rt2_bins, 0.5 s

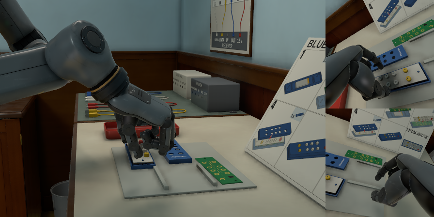R 409 -161 71, 9 28 -96, 95 -32 0, 14, tips 17 25 123, 25 68 125, 6 44 75, -13 40 66. L 432 26 51, 1 -10 -99, -99 -10 0, 27, tips 17 -16 124, 26 -76 125, 6 -44 75, -13 -40 67. Camera 230 -805 275, 29 94 -19, 95 -30 0

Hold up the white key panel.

0 128 128 128 128 128 128 218 128 128 128 128 128 128 128 128 128 128 128 128 127 127 124 129 128 128 183 128 128 128 128 128 128 128 128 128 128 128 128
